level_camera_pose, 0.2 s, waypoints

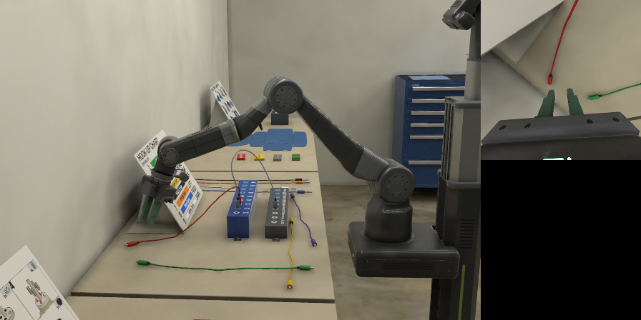R -294 592 1610, -35 93 -9, 72 20 -66, 24. Base. Camera 1487, -1 25 97, 100 2 0
R426648653465593491572520434024 B500500500

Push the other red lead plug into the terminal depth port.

R417654652454588492546516413024
